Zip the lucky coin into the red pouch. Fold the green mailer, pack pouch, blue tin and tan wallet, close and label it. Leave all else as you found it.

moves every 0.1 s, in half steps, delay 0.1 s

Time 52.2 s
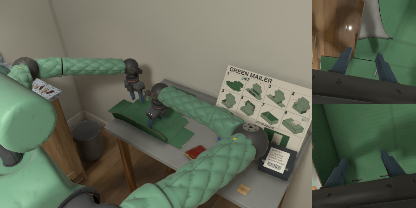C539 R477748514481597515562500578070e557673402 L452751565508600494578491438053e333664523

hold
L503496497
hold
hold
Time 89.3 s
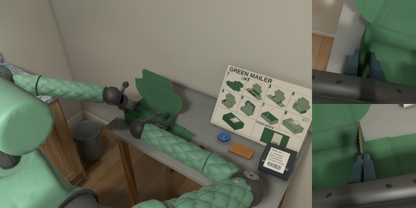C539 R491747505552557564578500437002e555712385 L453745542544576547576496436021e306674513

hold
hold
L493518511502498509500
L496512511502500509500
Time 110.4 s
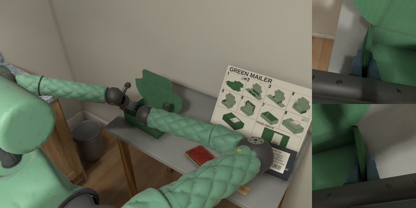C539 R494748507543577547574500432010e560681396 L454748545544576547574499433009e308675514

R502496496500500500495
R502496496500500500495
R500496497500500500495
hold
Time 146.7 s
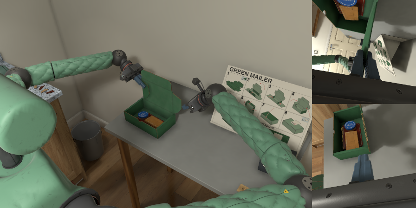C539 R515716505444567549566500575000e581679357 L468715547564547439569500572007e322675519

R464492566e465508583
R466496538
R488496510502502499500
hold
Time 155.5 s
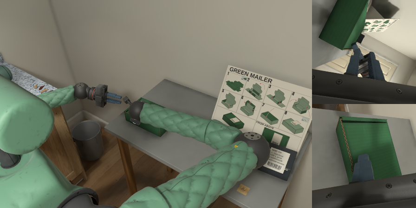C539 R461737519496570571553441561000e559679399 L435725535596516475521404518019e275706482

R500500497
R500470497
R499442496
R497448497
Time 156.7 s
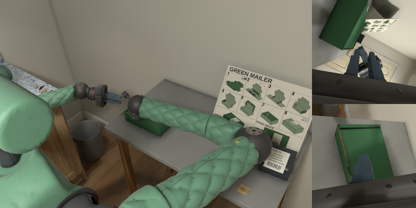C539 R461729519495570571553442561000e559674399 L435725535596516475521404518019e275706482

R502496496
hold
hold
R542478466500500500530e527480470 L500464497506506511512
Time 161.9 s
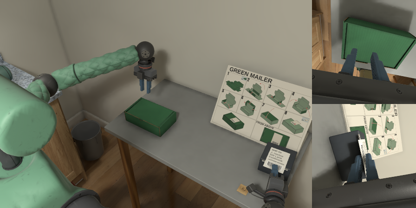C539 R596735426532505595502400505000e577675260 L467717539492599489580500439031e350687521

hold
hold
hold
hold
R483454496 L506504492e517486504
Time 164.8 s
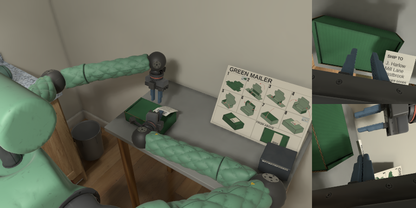C539 R484721503536520591511402517000e567702375 L480726530492599489580500439031e359683523

R410518564497502503500e424528591
R445514537
R480504511498500501500
hold
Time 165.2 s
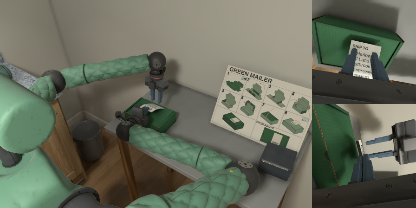C539 R469724514537522590512403519000e553707392 L480727530492599489580500439031e360683523

hold
hold
hold
hold
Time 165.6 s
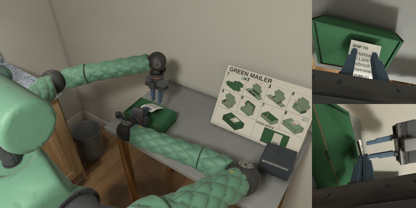C539 R470724513537522590512403519000e553707392 L481726529492599489580500439031e360683523

R501498494
R501498494
hold
hold
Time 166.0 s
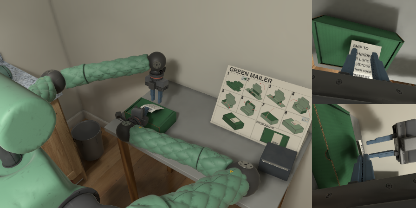C539 R470724513537522590512403519000e553707392 L480726530492599489580500439031e360683523

hold
R497500497 L502502496
R497506497 L502508493
R497518497 L502506493
R499530496 L502506496
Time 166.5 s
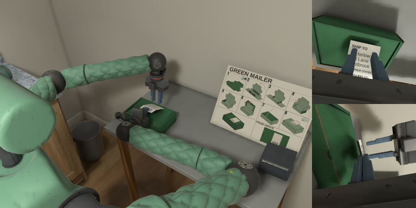C539 R469726513537522590512403519000e552709392 L481728529492599489580500439031e360684522

R499536496 L500526497
R500534497e495514497 L500550497
R500522497 L500552497
L500532497
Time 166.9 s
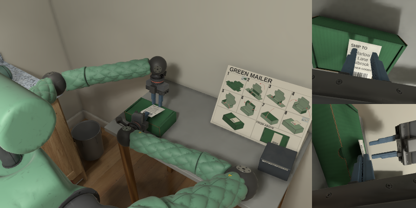C539 R469733513537522590512403519000e551712391 L481734529492599489580500439031e360686522

L500514497
R499496496500500500510
R499496496500500500509
hold
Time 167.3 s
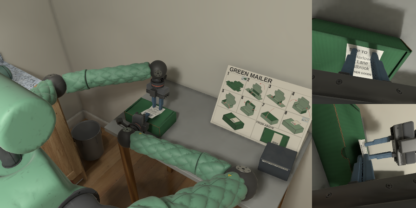C539 R469734513537522590512403519000e551712391 L481737529492599489580499439031e360688521

hold
R498496494
R491492476
R484486456
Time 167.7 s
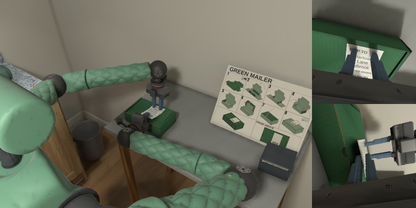C539 R469733512537522590512403519008e551712390 L481737529492599489580500439031e360688521

R478478438
R475474435e507502489
R483482457
R494492484
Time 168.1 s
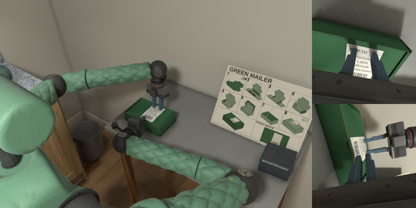C539 R465730502537522590512403519008e552713388 L481737529492599489580500439031e360688521

hold
hold
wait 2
R502496496
hold
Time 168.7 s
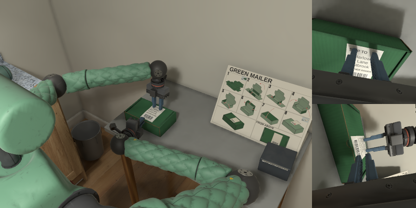C539 R464729500537522590512403519008e553713388 L481737529492599489580500439031e360688521

hold
hold
R521478472481500508500 L499492496
R543458449461500516540e549456468 L494480489
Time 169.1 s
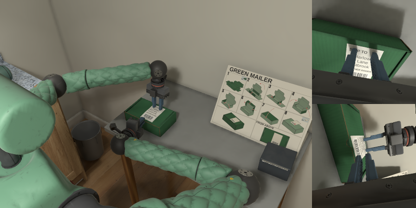C539 R465728498537527589514404524008e554712387 L481737529492599489580500439031e360688521

R566452438451500519540e563440454 L478476467
R572464443450500521540e561442448 L463486445
R581470447450500521540 L469508456
R583472450448500522530 L485526481
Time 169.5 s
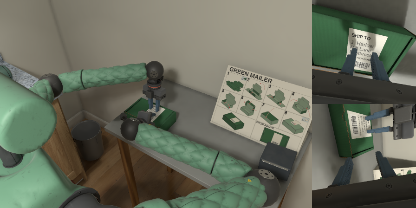C539 R480721487530561573527421555070e567700376 L475736522492599489580500439031e354688521

R589474450448500522500 L499524496
R581476454451500519500 L502506499
R550484469470500511500 L500490497
R518490488488500505500 L496478493
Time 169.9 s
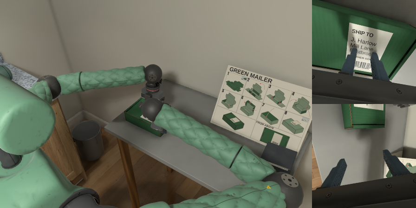C539 R495717479521583552535444575080e574692368 L475738521492599489580500439031e353689521

L477476469e491492502
L462486448
L470510457
L488526479
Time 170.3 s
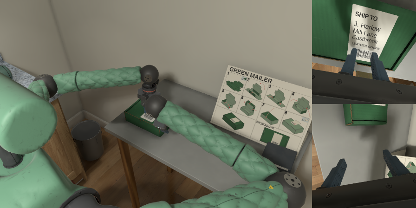C539 R495716478520584550535446577080e575690367 L470736514492599489580500439031e348688521

L498524494
L502510499
hold
hold
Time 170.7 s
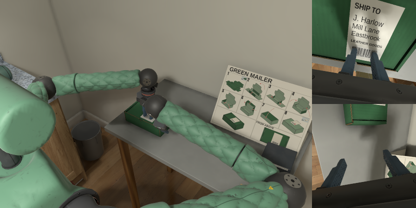C539 R496716478520584550535446577080e575690366 L469738514492599489580500439031e348689520

hold
L492464506
L480426514500500500540
L457416530502500499540
L433436545500500500540e449466501
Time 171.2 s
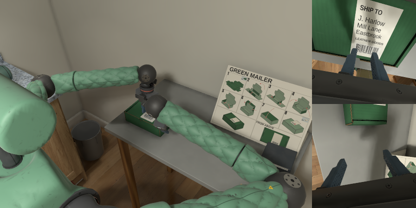C539 R496717478520584550535446577080e575690367 L468731516492599489580500439031e346686521

R499496496 L419450556500500500540e438468497
L416456559500500500526e438472494
L417460560e441478491
L423462558e448480491
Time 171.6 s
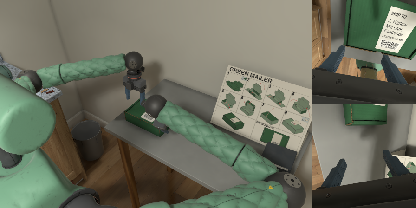C539 R495716478521584550535446577080e575690366 L452721527492599489580499439080e331679520

L451474535e472486494
hold
hold
hold
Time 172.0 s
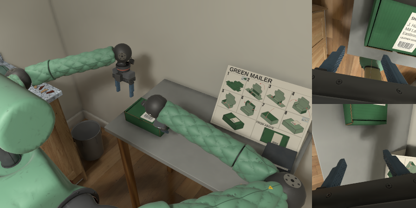C539 R496716478521584550535446577080e575690366 L441715535492599489579499439080e322675519

hold
hold
hold
L502496496
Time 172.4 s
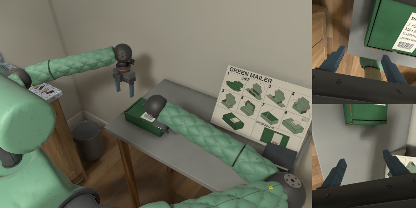C539 R496716478520584550535446577080e575690366 L441716535492599489580500439080e322675519

hold
hold
hold
hold
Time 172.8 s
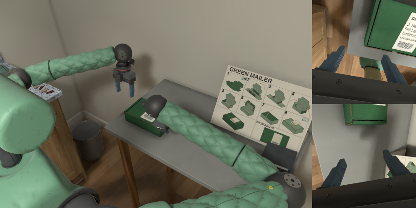C539 R496716478520584550535446577080e575690366 L442716535492599489580500439080e322675519

hold
hold
hold
hold
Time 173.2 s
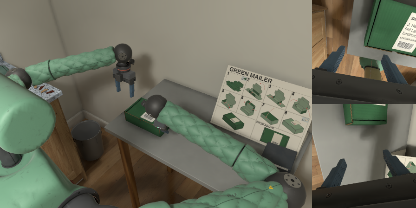C539 R496716478520584550535446577080e575690366 L442716535492599489580500439080e322675519

hold
hold
hold
hold
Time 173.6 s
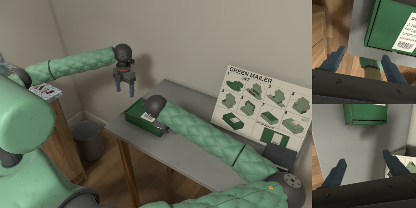C539 R496716478520584550535446577080e575690366 L442716535492599489580500439080e322675519

done
